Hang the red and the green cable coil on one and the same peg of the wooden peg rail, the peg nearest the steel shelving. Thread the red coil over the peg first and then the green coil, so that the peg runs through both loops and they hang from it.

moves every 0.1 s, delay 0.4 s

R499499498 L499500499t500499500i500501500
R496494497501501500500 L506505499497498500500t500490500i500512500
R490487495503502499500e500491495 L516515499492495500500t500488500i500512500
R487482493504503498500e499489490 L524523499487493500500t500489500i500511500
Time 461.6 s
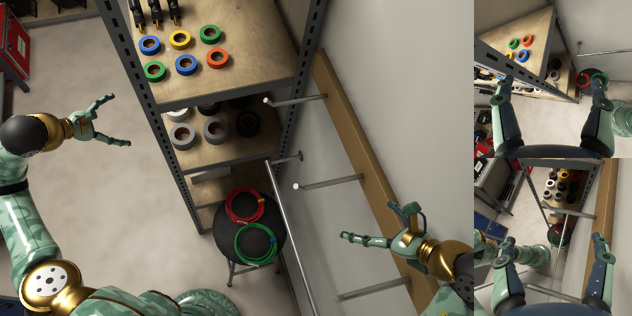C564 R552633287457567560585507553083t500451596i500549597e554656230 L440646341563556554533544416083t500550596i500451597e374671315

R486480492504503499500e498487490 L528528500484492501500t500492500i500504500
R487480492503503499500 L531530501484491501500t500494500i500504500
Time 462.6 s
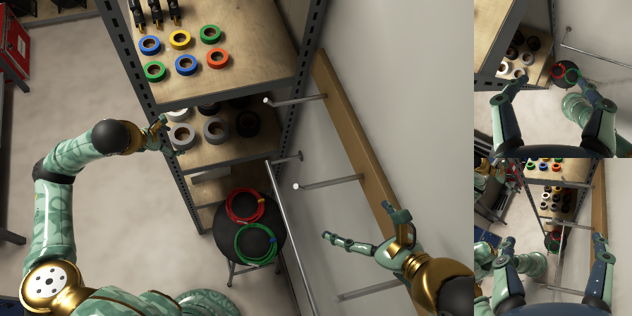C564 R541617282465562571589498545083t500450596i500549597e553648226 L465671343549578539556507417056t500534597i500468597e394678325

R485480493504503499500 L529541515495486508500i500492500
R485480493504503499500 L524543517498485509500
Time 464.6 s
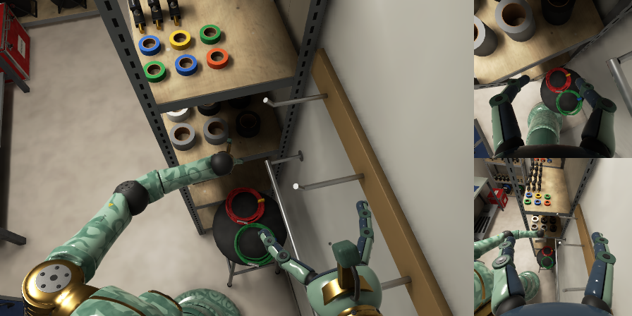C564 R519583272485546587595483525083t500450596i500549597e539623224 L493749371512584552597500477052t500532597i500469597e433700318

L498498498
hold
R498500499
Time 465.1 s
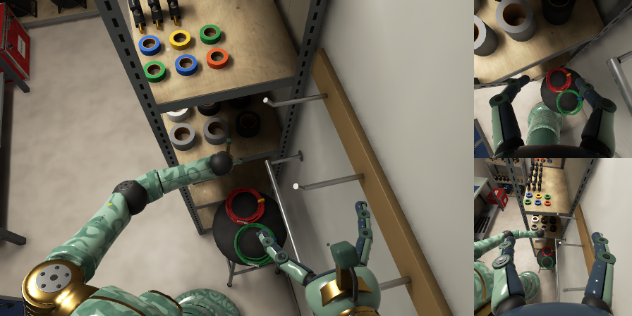C564 R518583272485546587595483525083t500450596i500549597e539623224 L493748371512584552597500477052t500532597i500469597e432700319

R498504499e500505503 L499504499e502503500
R498508499e500509504 L499508499e502506501
R498511499e500513504 L498511499e501510501
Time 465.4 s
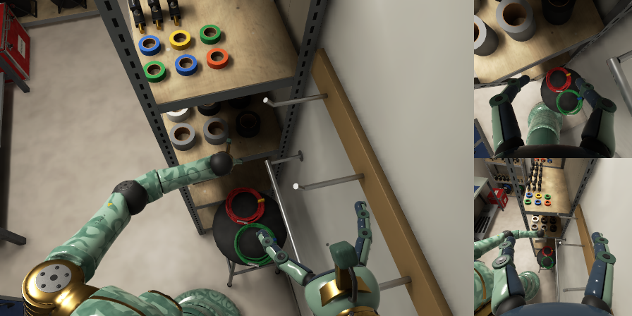C564 R518583272485546587595483525083t500450596i500549597e539623224 L493748370512584552597500477052t500532597i500469597e432700319

R498515500e500516503 L498514499e501514501
R498518499e500520503 L498518499e502518501
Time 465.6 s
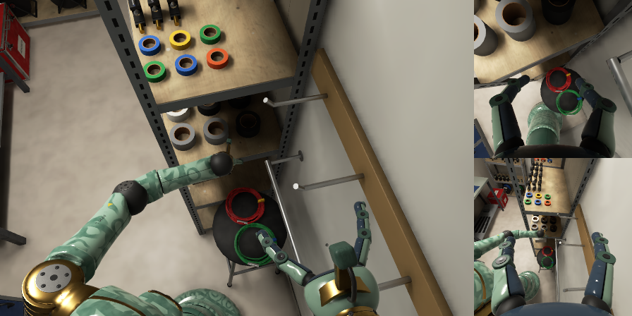C564 R518583272485546587595483525083t500450596i500549597e539623224 L493749370512584552597500477052t500532597i500469597e432700319

R498521499e501522503 L498521499e502519501
R498524499e503525503 L499524499e503520500
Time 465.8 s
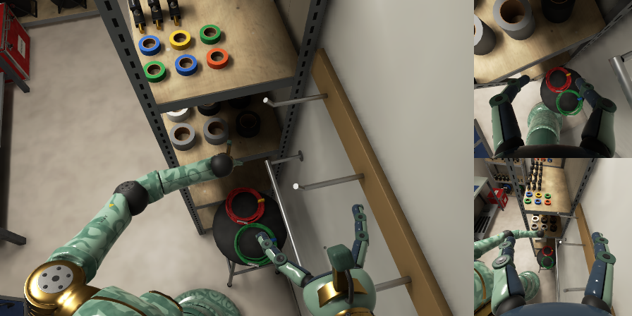C564 R518585271485546587595483525083t500450596i500549597e539625224 L493751371512584552597500477052t500532597i500469597e432702319

R498526499e504526503 L499525500e504521499
R499523499e502523503 L499522499e503521500
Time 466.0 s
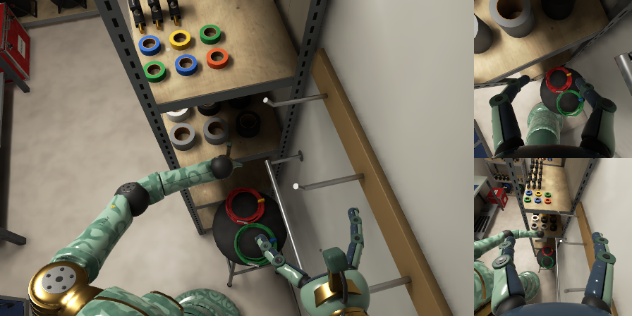C564 R518589272485546587595483525083t500450596i500549597e539628225 L493755370512584552597500477052t500532597i500469597e432705319

R498521499e501522502 L499520499e502520500
R498520499e501521502 L498520499e502520501
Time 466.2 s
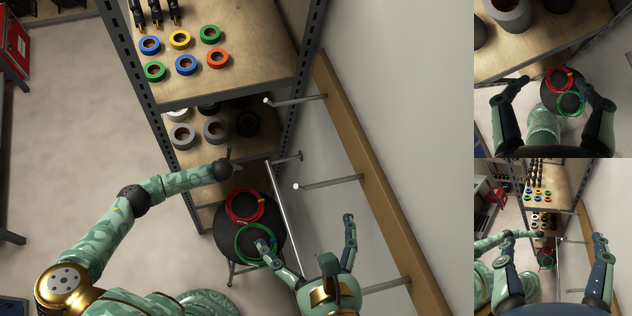C564 R518594272485546587595483525083t500450596i500549597e539633225 L492760370512584552597500477052t500532597i500469597e432709319

R498519499e500520503 L498518499e501519501
R498519499e500520503 L499518499e501520501
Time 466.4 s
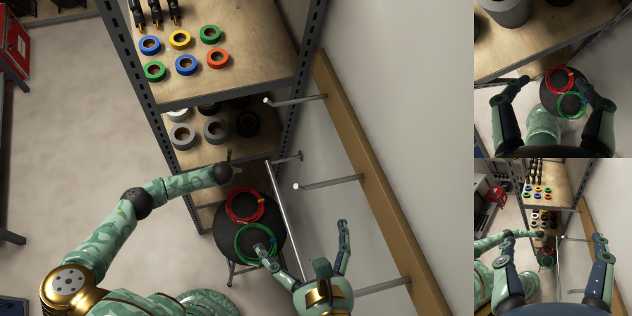C564 R518600272485546587595483525083t500450596i500549597e540639226 L493766371512584552597500477052t500532597i500469597e432714319

R498520500e500521503 L499520499e502521501
R498521500e501522503 L498522499e502521501
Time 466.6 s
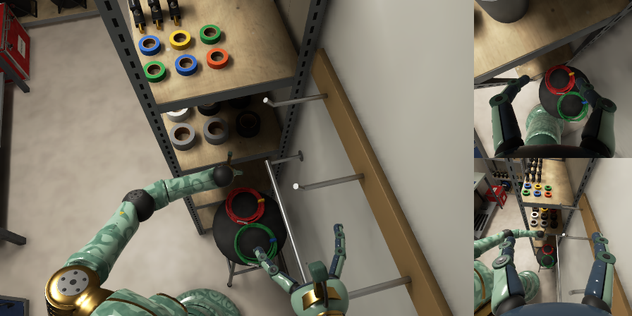C564 R518606272485546587595483525083t500450596i500549597e540646226 L493771371512584552597500477052t500532597i500469597e432720320

R498520499e501521503 L498520499e501520501
R498519499e500520502 L498518499e501520501
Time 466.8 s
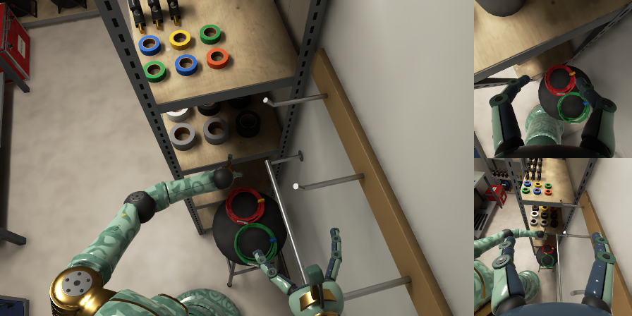C564 R518609272485546587595483525083t500450596i500549597e540648226 L493774371512584552597500477052t500532597i500469597e432722320

R498519499e500520502 L499518499e501520501
R498520499e501522503 L499520499e502521501
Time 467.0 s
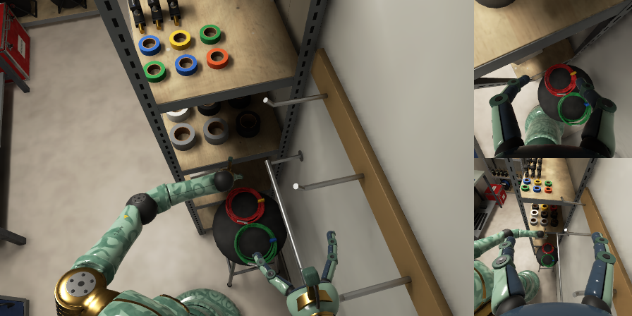C564 R518614272485546587595483525083t500450596i500549597e540653227 L493779370512584552597500477052t500532597i500469597e432727320

R499520499e501521503 L499521499e502521501
R499520499e500521503 L499520499e501520501
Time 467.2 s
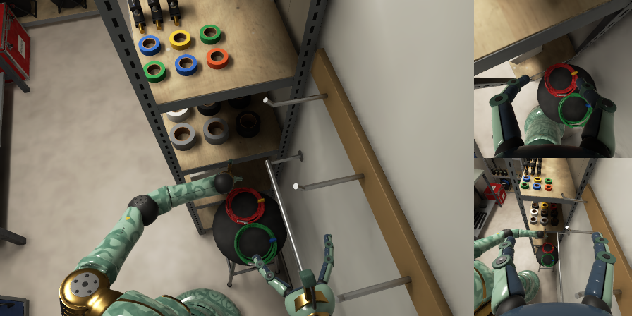C564 R518618272485546587595483525083t500450596i500549597e540657227 L493784370512584552597500477052t500532597i500469597e432731320

R498521499e501522503 L499520499e501521501
R498520499e501521503 L499519499e501521501
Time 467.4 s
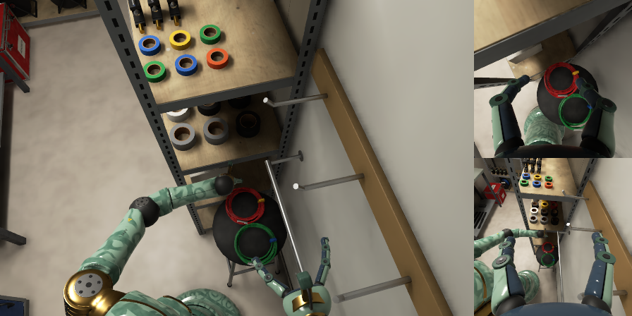C564 R518622272485546587595483525083t500450596i500549597e540661227 L493788370512584552597500477052t500532597i500469597e432736321

R499519499e500520503 L499519499e501520501
R498520499e501521503 L499520499e501520502
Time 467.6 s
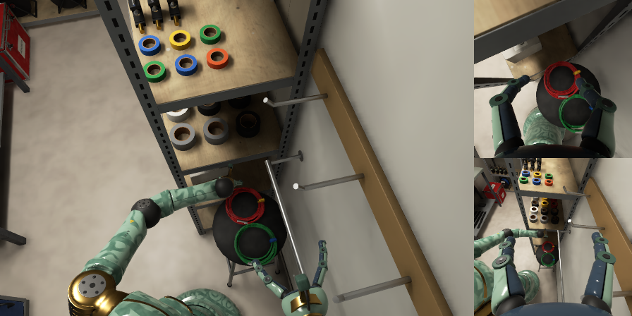C564 R519627272485546587595483525083t500450596i500549597e541666227 L493793370512584552597500477052t500532597i500469597e432740321

R498521499e502522503 L498521499e501521501
R499520499e502521502 L498520499e501521501
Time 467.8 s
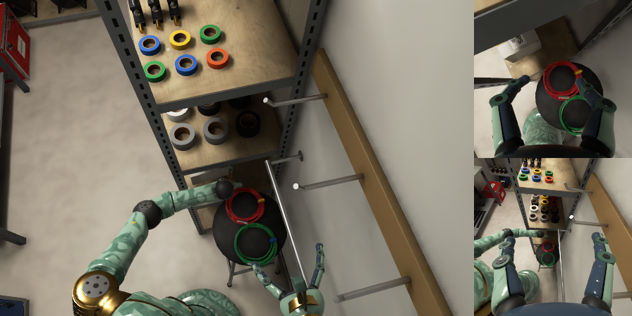C564 R518632272485546587595483525083t500450596i500549597e541671228 L493797370512584552597500477052t500532597i500469597e431745321

R499518500e500520502 L499518499e501520502
R498519500e500520503 L499518500e501520502
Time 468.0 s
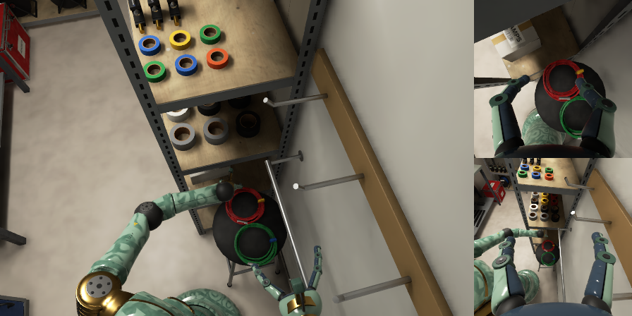C564 R519636272485546587595483525083t500450596i500549597e541675228 L493802370512584552597500477052t500532597i500469597e431749322

R498520499e501521504 L498520500e501521502
R498520499e501521503 L499519499e501521502
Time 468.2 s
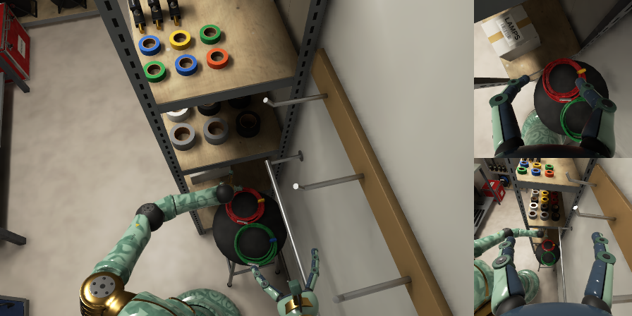C564 R518641272485546587595483525083t500450596i500549597e541680229 L492807370512584552597500477052t500532597i500469597e431754322

R498520499e501521503 L499520499e501521502
R498520499e501521503 L499520499e501521502
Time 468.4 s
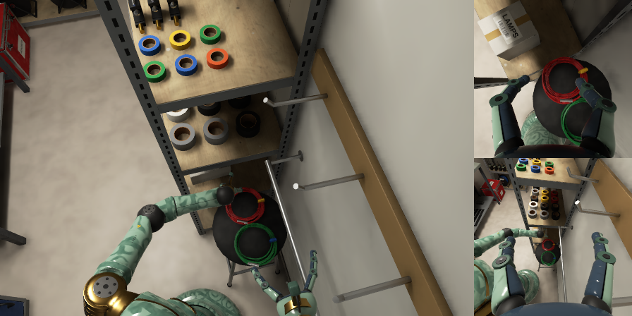C564 R519645272485546587595483525083t500450596i500549597e541684229 L493811370512584552597500477052t500532597i500469597e431758323

R499520499e501521503 L499519499e501521502
R499520499e501521503 L499519499e501521502
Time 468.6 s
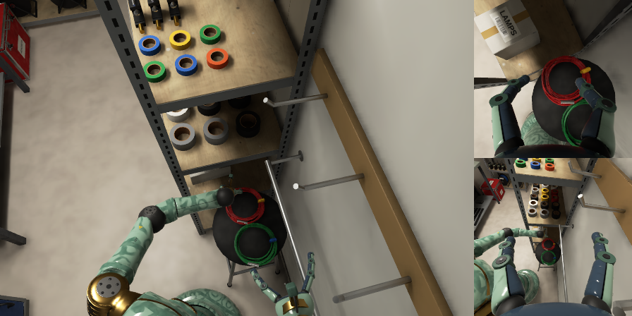C564 R519649272485546587595483525083t500450596i500549597e541688229 L492815371512584552597500477052t500532597i500469597e431763323

R498520499e501521504 L499520499e501521502
R498520499e501521504 L499520499e501521502
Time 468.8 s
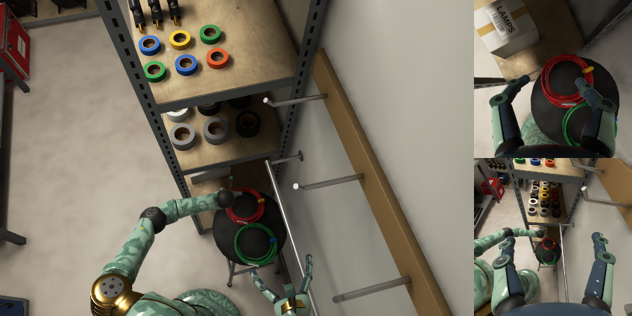C564 R518654272485546587595483525083t500450596i500549597e541693230 L492820371512584552597500477052t500532597i500469597e430767324

R498519499e500520504 L499518500e500520503
R498516498e498518504 L499515500e499519504
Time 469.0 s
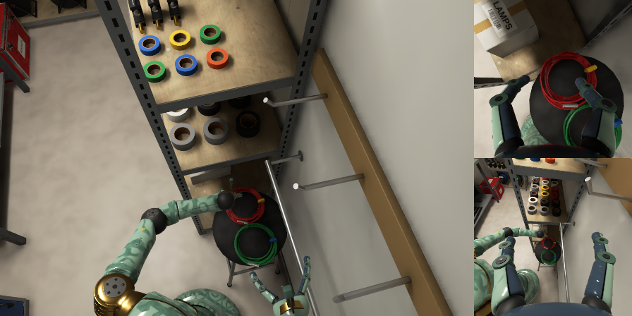C564 R519658272485546587595483525083t500450596i500549597e542697230 L492824370512584552597500477052t500532597i500469597e430772324

R498511498e497514503 L499511499e499516503
R498507499e499509503 L499507499e500511502
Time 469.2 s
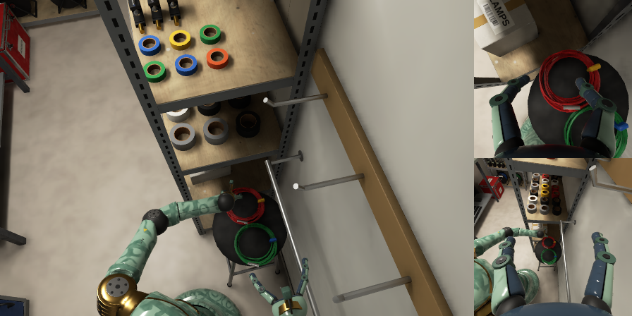C564 R518663272485546587595483525083t500450596i500549597e542702231 L493829370512584552597500477052t500532597i500469597e430777325

R498504499e501506502 L499504499e501505501
R499502498 L499501499
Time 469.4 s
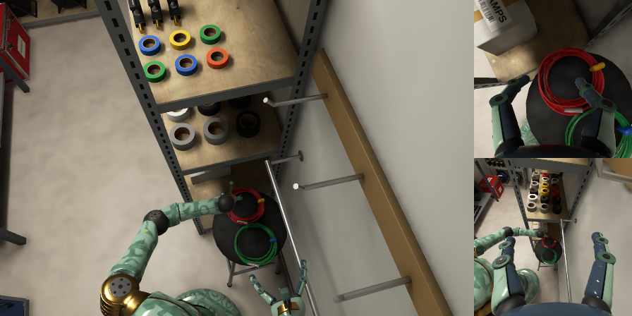C564 R518667272485546587595483525083t500450596i500549597e542706231 L492833371512584552597500477052t500532597i500469597e430781325

hold
hold
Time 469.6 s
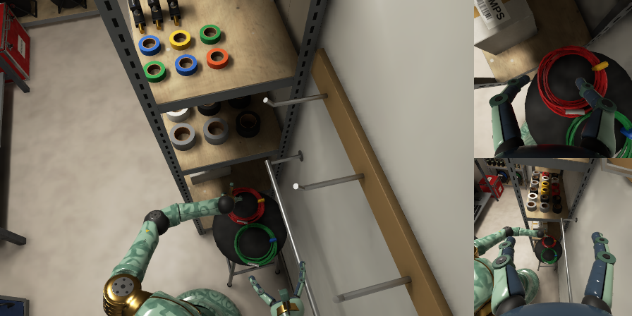C564 R518669272485546587595483525083t500450596i500549597e541709232 L493835370512584552597500477052t500532597i500469597e429785326

hold
L496511502
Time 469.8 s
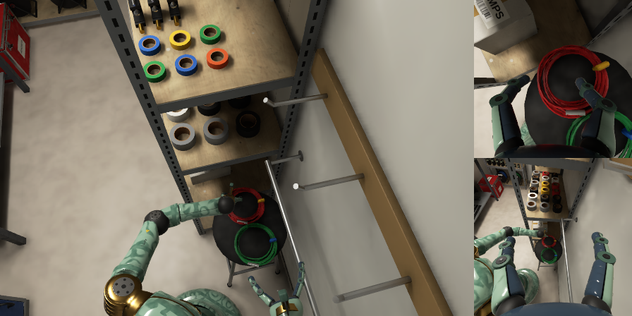C564 R518670272485546587595483525083t500450596i500549597e541710232 L493836370512584552597500477052t500532597i500469597e429786327

L493523504501500499500
L492533505502500499500
L492538505
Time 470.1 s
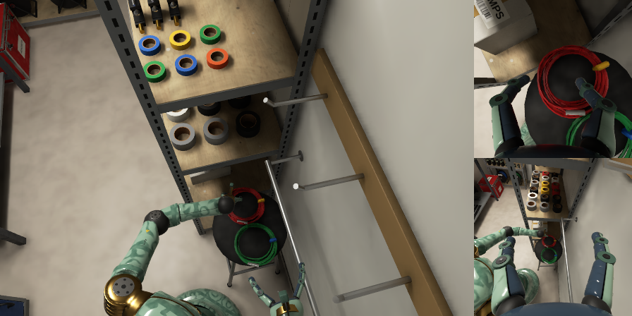C564 R518670271485546587595483525083t500450596i500549597e541710232 L492835370512584552597500477052t500532597i500469597e429786327

L495536503
L498532500
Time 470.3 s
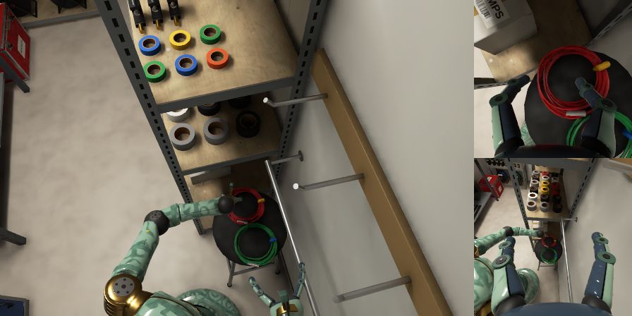C564 R518670271485546587595483525083t500450596i500549597e541710232 L492839371512584552597500477052t500532597i500469597e429788326

L499525499
L499517499501500500500
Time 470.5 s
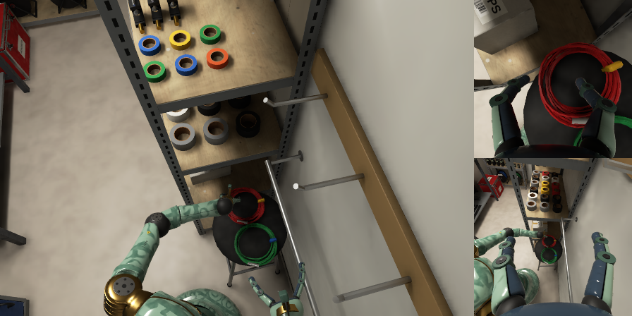C564 R518670271485546587595483525083t500450596i500549597e541710232 L490844372513584553597500477052t500532597i500469597e429789325

L499509499
hold
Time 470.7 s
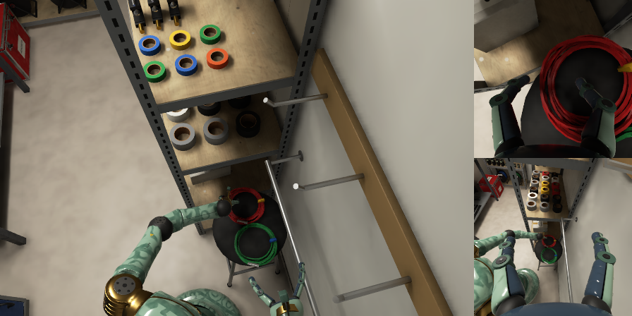C564 R518670271485546587595483525083t500450596i500549597e541710232 L489853373513584553597500477052t500532597i500469597e432792322

hold
hold
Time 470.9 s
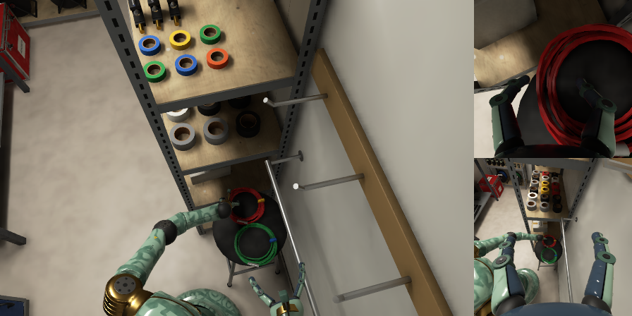C564 R518670271485546587595483525083t500450596i500549597e541710232 L489858373513583553597500477052t500532597i500469597e435794320

L499499499t500495500i500505500
L499500499
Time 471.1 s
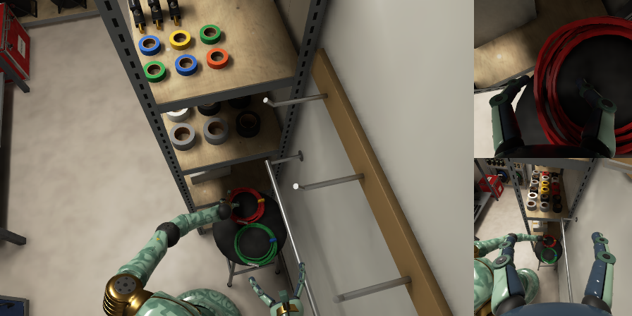C564 R518670271485546587595483525083t500450596i500549597e541710232 L490861373513583554597500477052t500532597i500469597e437795319

Lt500495500i500505500
Lt500496500i500505500
Lt500495500i500505500
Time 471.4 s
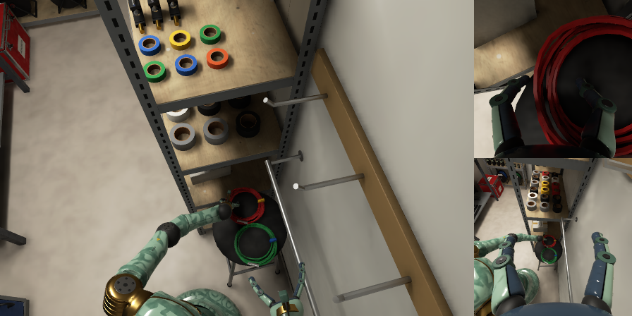C564 R518670271485546587595483525083t500450596i500549597e541710232 L489861373513583554597500477052t500531597i500469597e437795319

Lt500495500i500505500
Lt500495500i500505500
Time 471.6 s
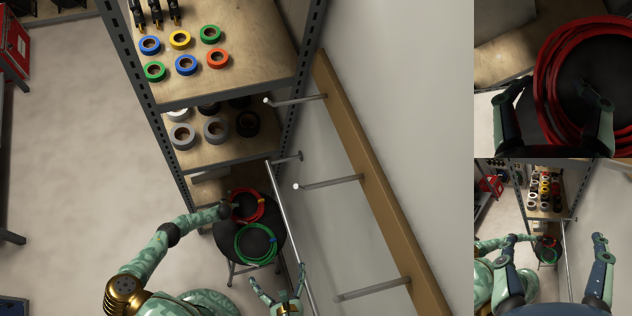C564 R518670271485546587595483525083t500450596i500549597e541710232 L490861373513583554597500477044t500527597i500473597e438795319

Lt500495500i500505500
Lt500494500i500505500
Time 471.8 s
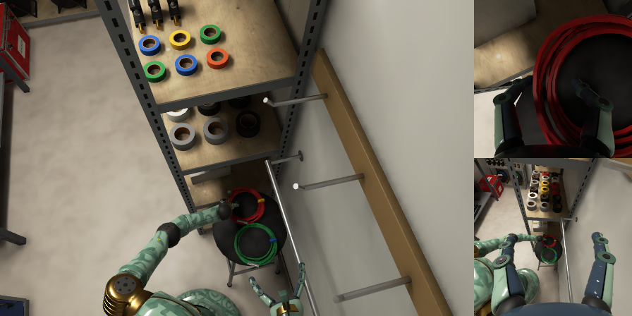C564 R518670271485546587595483525083t500450596i500549597e541710232 L490861373513583554597500477039t500525597i500475597e438795319

Lt500494500i500505500
Lt500494500i500505500
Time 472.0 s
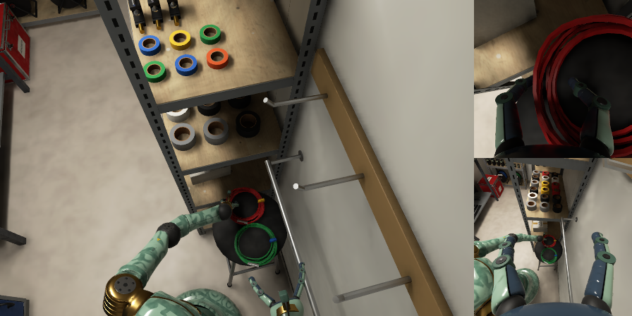C564 R518670271485546587595483525083t500450596i500549597e541710232 L490861373513583554597500477033t500522597i500478597e438795319

Lt500492497i500511497
Lt500476486i500533480
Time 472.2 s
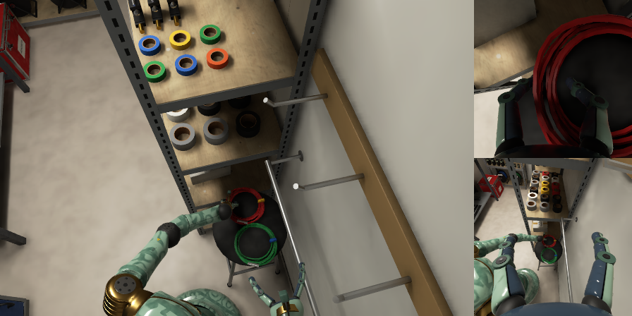C564 R518670271485546587595483525083t500450596i500549597e541710232 L490861373513583554597500477027t500519597i500481597e438795319

Lt500467473i500542459
Lt500465468i500542451
Lt500466469
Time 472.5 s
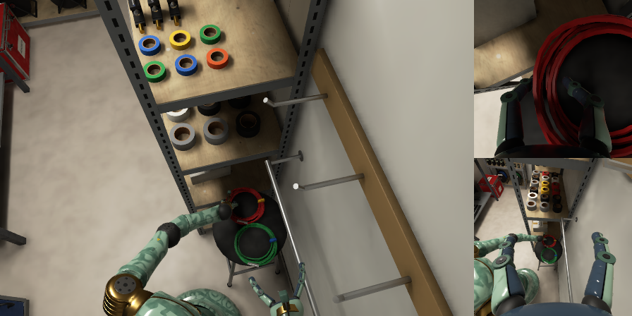C564 R518670271485546587595483525083t500450596i500549597e541710232 L490861373513583554597500477021t500515597i500483597e438795319

L499497499t500467470
L499487498500501499500
L498475496500501498500t500467471
L497465493500502497500i500542455
L497458489500503495500t500465470i500541458
